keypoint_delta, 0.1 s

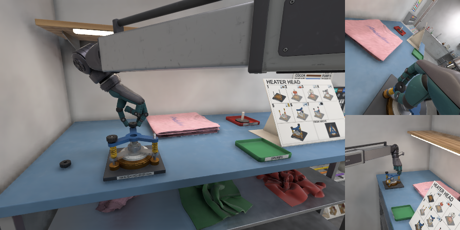R -132 174 528, 0 100 0, 95 0 30, 24, tips 15 27 122, 24 65 123, 6 67 123, -7 29 65, -17 31 57. Base. Camera 291, 1 26 96, 100 -2 0

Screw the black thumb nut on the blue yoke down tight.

R500500500496499496503499505t500498500i500503500m500503500r500500499l500500500
